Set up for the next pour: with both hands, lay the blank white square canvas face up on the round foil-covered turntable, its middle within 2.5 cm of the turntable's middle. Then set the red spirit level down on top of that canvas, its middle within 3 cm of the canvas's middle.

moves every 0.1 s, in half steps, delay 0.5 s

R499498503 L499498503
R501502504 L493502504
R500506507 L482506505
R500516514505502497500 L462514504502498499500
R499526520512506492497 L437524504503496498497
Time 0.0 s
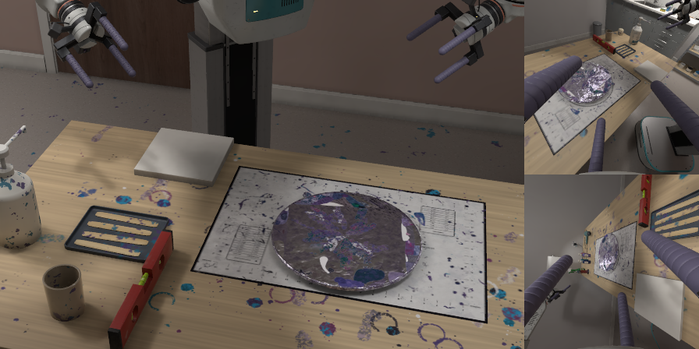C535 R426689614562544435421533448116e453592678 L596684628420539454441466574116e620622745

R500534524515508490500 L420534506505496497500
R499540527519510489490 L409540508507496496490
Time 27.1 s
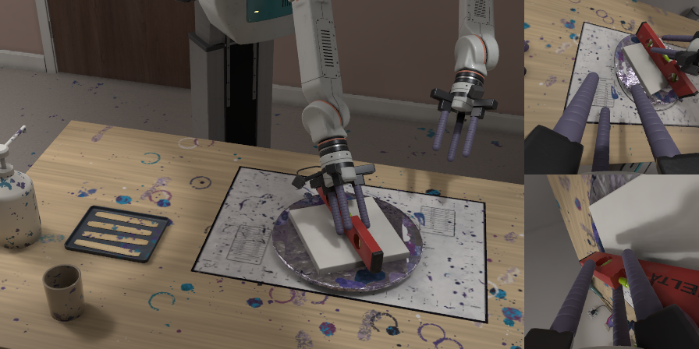C535 R553748553522565428435565539049e519637667 L609727595473564428408462501058e635668737

Re488504486
Re488504486
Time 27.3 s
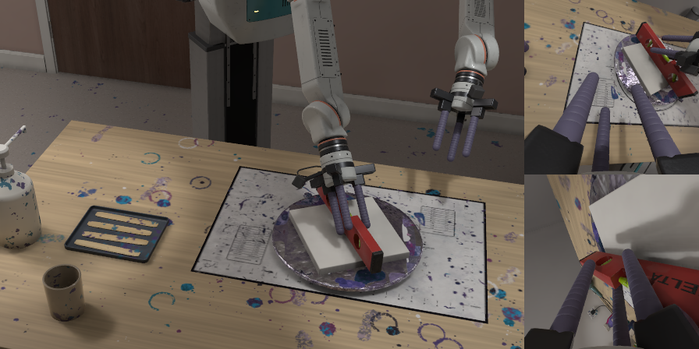C535 R554747553522565428435565539049e518636666 L609727595473564428408462501058e635668737

Re486504483
R496486508
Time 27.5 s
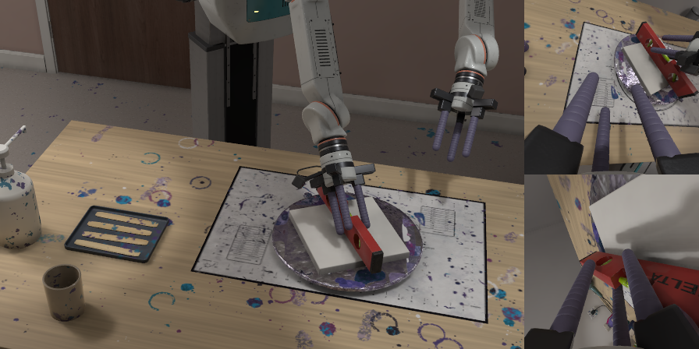C535 R554747553522565428435565539049e517635665 L609727595473564428408462501058e635668737

R491464523e491472511
R486442541499500498523e490450528
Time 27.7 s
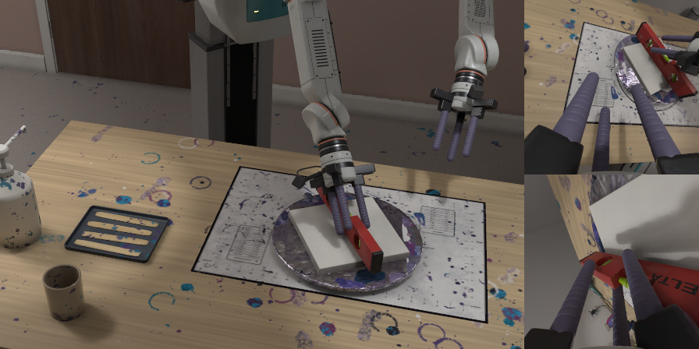C535 R554747553522565428435565539049e515634664 L609727595473564428408462501058e635668737

R480426557e490436546
R479422569500500500540e489430558
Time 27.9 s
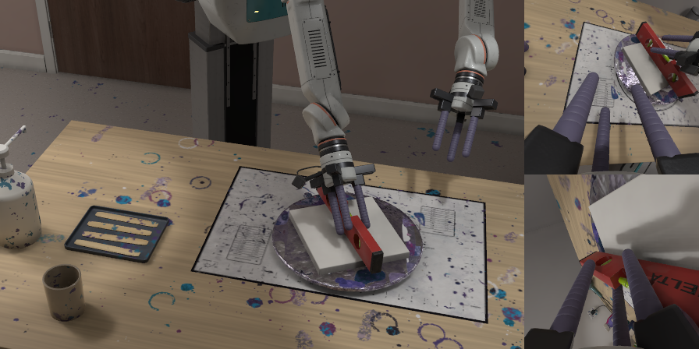C535 R554748553522565428435565539049e513634662 L609727595473564428408462501058e635668737

R476424576501500502540e486430565
R476430576501500502540e485438568
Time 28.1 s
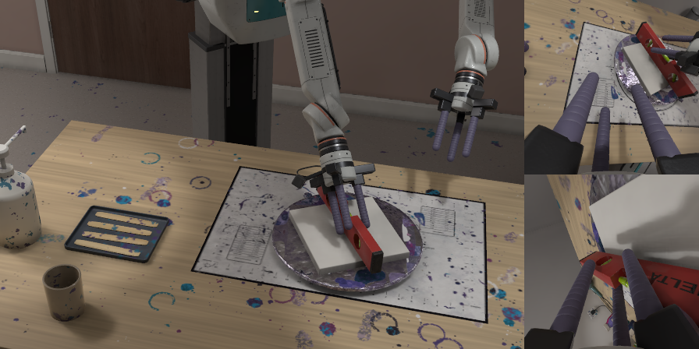C535 R553747553522565428435565539049e512632662 L609727595473564428408462501058e635668737

R476438572500502500526
R481452561
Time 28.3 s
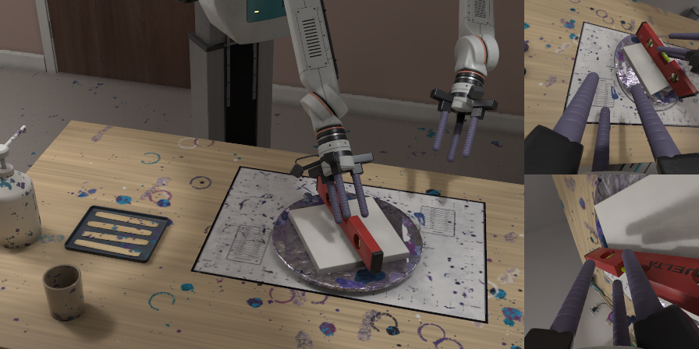C535 R552741557523565427436566539049e510626665 L609727595473564428408462501058e635668737

R486466541
R491482523
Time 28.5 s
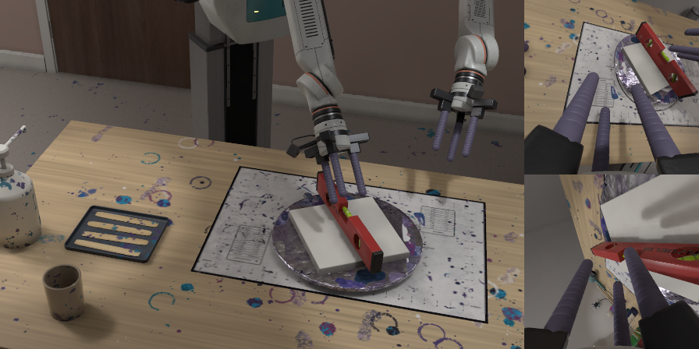C535 R550732565523565427436566539068e508617672 L609727595473564428408462501058e635668737

hold
hold
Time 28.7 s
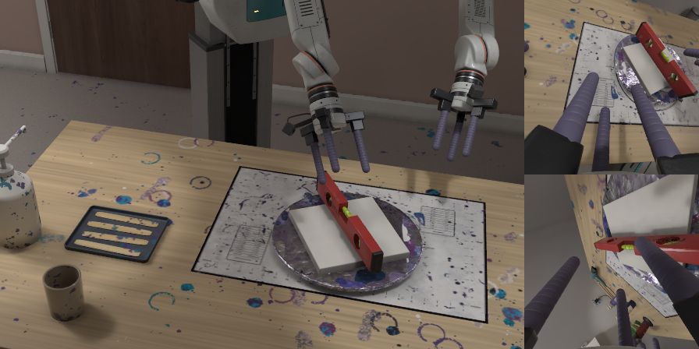C535 R547724573523565427435566539106e505609680 L609727595473564428408462501058e635668737

hold
hold
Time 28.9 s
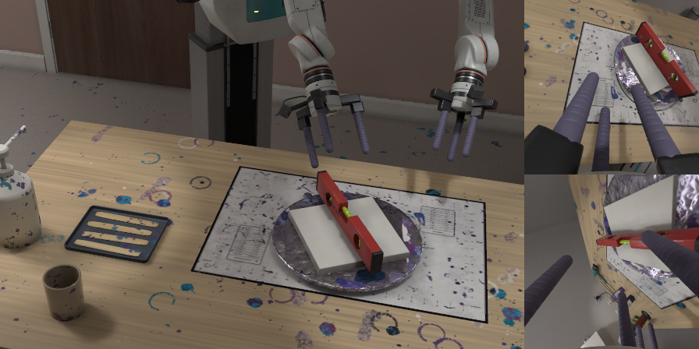C535 R545718580522564427436566539116e503603687 L609727595473564428408462501058e635668737

hold
hold
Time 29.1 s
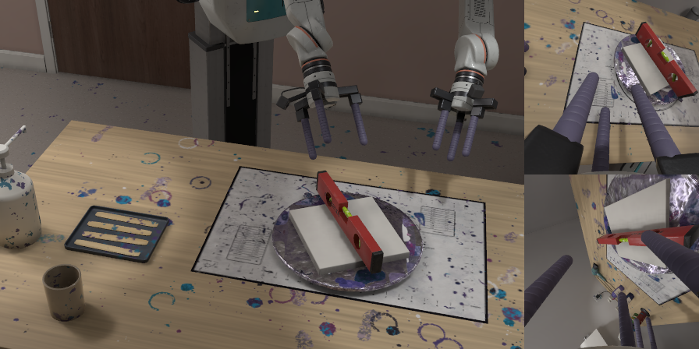C535 R544716583522565427436566539116e503602690 L609727595473564428408462501058e635668737

R498496501
hold
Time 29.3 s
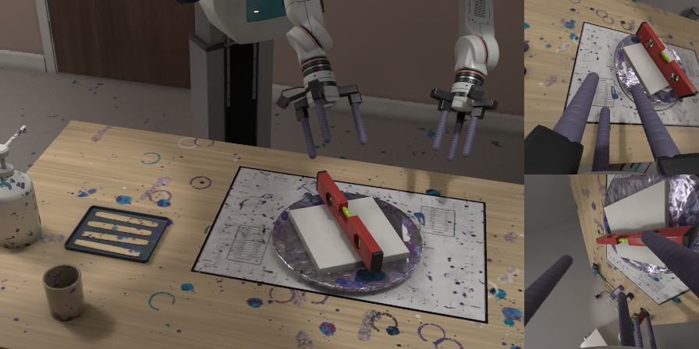C535 R544716583522565427436566539116e503602690 L609727595473564428408462501058e635668737

R498496501
hold
hold
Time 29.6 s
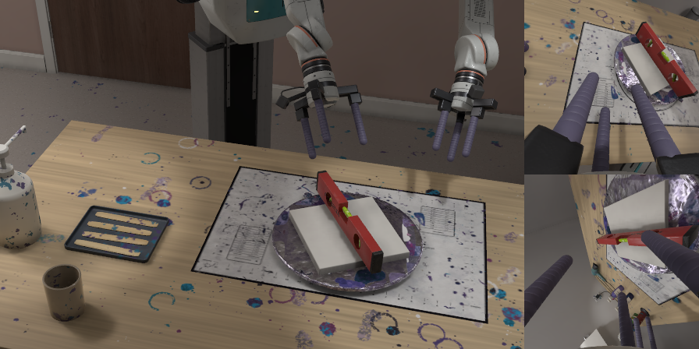C535 R544716583522565427436566539116e503602691 L609727595473564428408462501058e635668737

hold
hold
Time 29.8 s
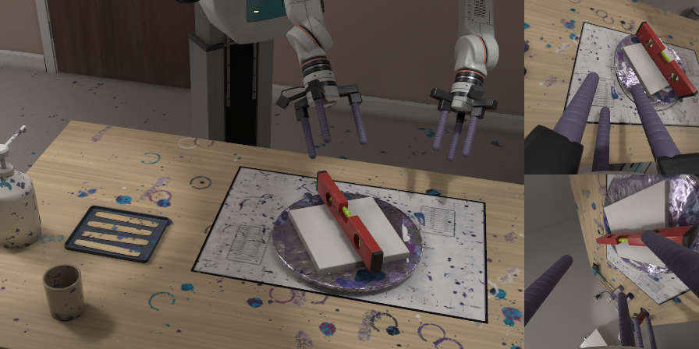C535 R544716583522565427436566539116e503602691 L609727595473564428408462501058e635668737

hold
hold
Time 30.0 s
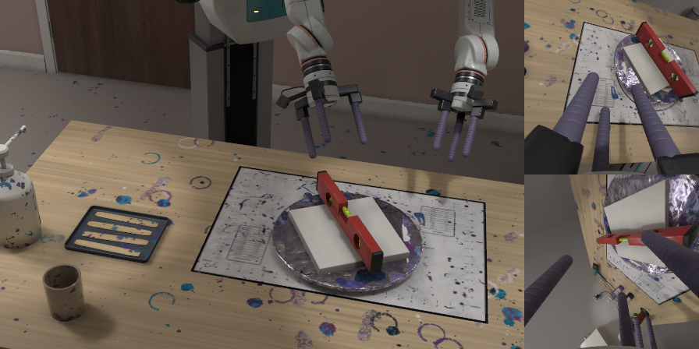C535 R544716583522565427436566539116e503602691 L609727595473564428408462501058e635668737

hold
hold
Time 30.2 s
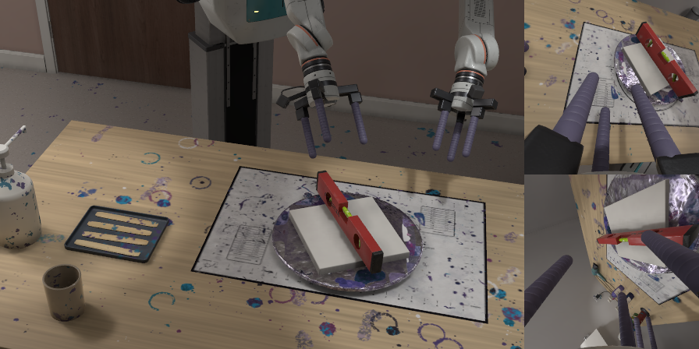C535 R544716583522565427436566539116e503602691 L609727595473564428408462501058e635668737

hold
hold
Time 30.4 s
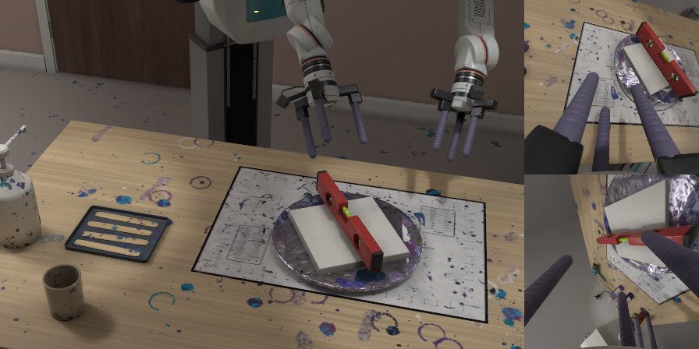C535 R544716583522565427436566539116e503602691 L609727595473564428408462501058e635668737

hold
hold
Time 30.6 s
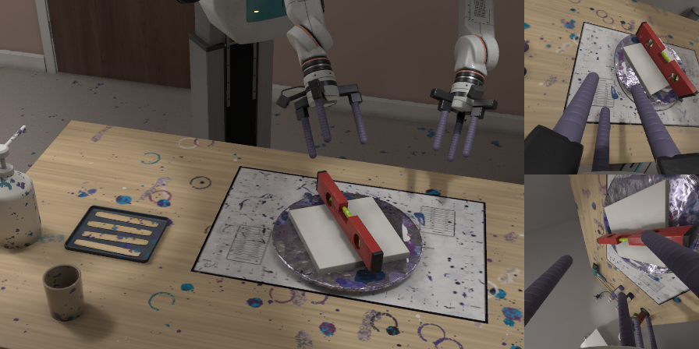C535 R544716583522565427436566539116e503602691 L609727595473564428408462501058e635668737

done
